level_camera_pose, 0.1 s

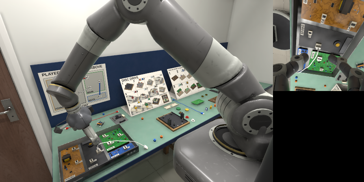R -236 433 513, 17 97 16, -67 0 74, 49, tips 0 -37 176, 30 124 157, 0 35 178, -30 124 157. Base. Camera 1380, -2 37 93, 100 5 0
R441608378517597516433500574049t500500500i500500500m500500500r500500500 B500500500

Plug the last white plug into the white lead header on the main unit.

R444604379522597514417511555042t500504500i500499500m500495499
